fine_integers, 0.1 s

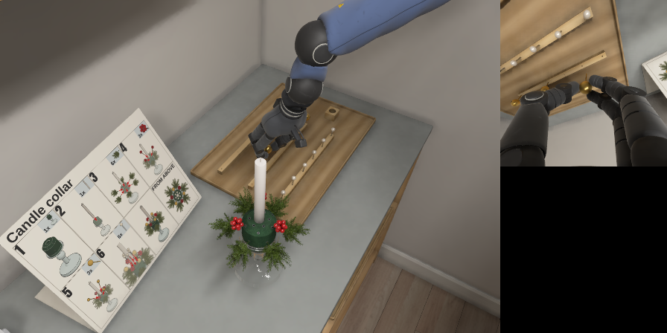R 802 -459 128, 35 -8 -93, 49 86 11, 14, tips 0 -19 176, 15 19 178, -15 17 178. Base. Camera 400 226 898, 38 -57 -73, -83 -56 0
80177,-45872,12806,7379,26773,164,1385,0,-1860,17638,1517,1871,17792,-1517,1678,17802,0,0,0

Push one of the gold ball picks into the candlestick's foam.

77876,-43888,16656,7370,26692,1598,5,0,-1455,17533,1517,1500,17691,-1517,1387,17705,0,0,0
